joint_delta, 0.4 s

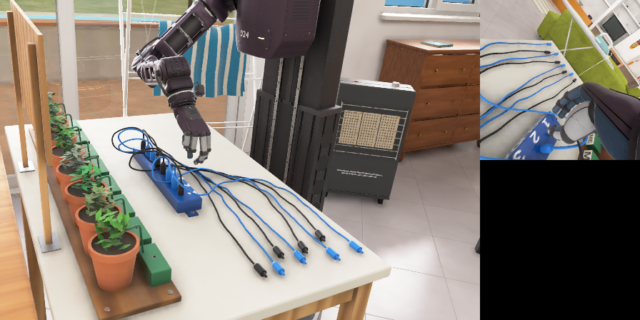R joints 43 16 -66 104 54 -69 -18, 393 111 107, 7 -1 -100, 4 100 -1, 19, tips 12 23 105, 20 55 105, 5 55 105, -8 33 56, -18 33 50. Torso joints 720. Base. Camera 1025 857 536, -66 -63 -40, -72 69 9

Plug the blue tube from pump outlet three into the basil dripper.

R627500457425794483450499t500500500i500500500m500499500r500500499l500500500 T499 B500500500
